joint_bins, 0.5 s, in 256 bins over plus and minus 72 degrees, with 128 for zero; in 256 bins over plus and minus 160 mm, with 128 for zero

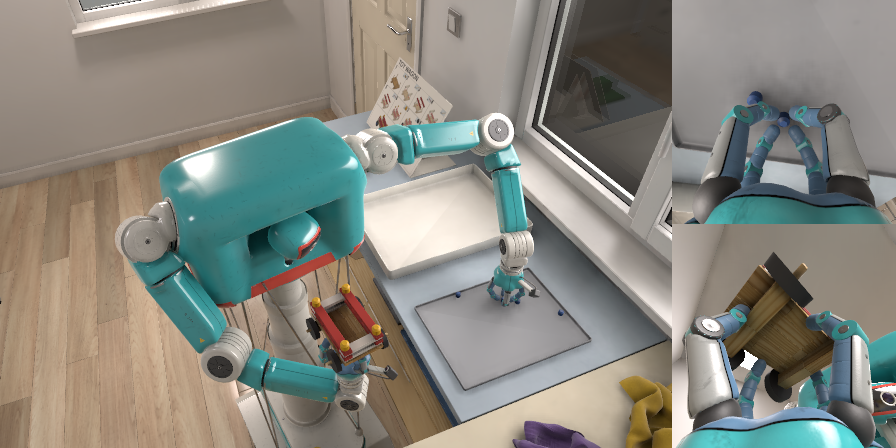R joints 33 -6 -47 57 20 98 -51, 384 0 363, 0 0 100, -100 0 0, 93, tips 0 -53 123, 39 0 123, 0 53 123, -41 0 124. L joints 22 86 -66 98 -102 46 -19, 291 542 20, 0 1 -100, 75 -66 0, 20, tips 0 17 122, 16 0 122, 0 -16 122, -17 0 122. Torso joints 533. Base. Camera 919 -254 1203, -66 31 -68, 48 88 -6

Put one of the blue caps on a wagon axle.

128 128 128 128 128 128 128 159 128 128 128 128 128 128 128 128 128 128 128 128 128 128 128 128 128 128 128 47 128 134 130 137 128 132 128 119 132 120 128 132 128 128 128 128
